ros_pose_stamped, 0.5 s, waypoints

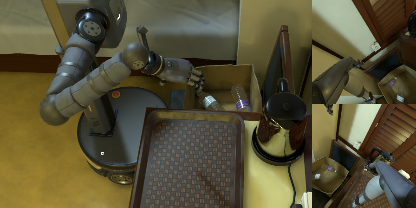R 413 -403 1164, 3 18 -98, 98 17 6, 96, tips 15 -12 123, 21 106 124, 4 106 125, -13 107 122, -28 104 102. L 547 -29 1220, 0 0 -100, -100 0 0, 96, tips 15 12 123, 21 -106 124, 4 -106 125, -13 -107 122, -28 -104 102. Camera 560 -1222 2189, -17 57 -81, 98 13 -11
right_pose: {position: {x: 0.4134, y: -0.4033, z: 1.1641}, orientation: {x: -0.639, y: -0.764, z: -0.079, w: 0.048}}
right_gripper: {position: 0.0960}
right_thumb: {thumb_x: 0.0149, thumb_y: -0.0120, thumb_z: 0.1231}
right_index: {index_x: 0.0211, index_y: 0.1056, index_z: 0.1242}
right_middle: {middle_x: 0.0039, middle_y: 0.1063, middle_z: 0.1253}
right_ring: {ring_x: -0.0126, ring_y: 0.1067, ring_z: 0.1216}
right_little: {little_x: -0.0282, little_y: 0.1044, little_z: 0.1022}
left_pose: {position: {x: 0.5466, y: -0.0287, z: 1.2202}, orientation: {x: -0.707, y: 0.707, z: 0.000, w: 0.000}}
left_gripper: {position: 0.0960}
left_thumb: {thumb_x: 0.0150, thumb_y: 0.0120, thumb_z: 0.1231}
left_index: {index_x: 0.0211, index_y: -0.1056, index_z: 0.1242}
left_middle: {middle_x: 0.0039, middle_y: -0.1062, middle_z: 0.1253}
left_ring: {ring_x: -0.0126, ring_y: -0.1069, ring_z: 0.1215}
left_little: {little_x: -0.0282, little_y: -0.1044, little_z: 0.1022}

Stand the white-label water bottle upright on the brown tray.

right_pose: {position: {x: 0.5097, y: -0.2996, z: 1.0655}, orientation: {x: -0.546, y: -0.813, z: -0.140, w: 0.144}}
left_pose: {position: {x: 0.5468, y: -0.0287, z: 1.2204}, orientation: {x: -0.707, y: 0.707, z: 0.000, w: 0.000}}
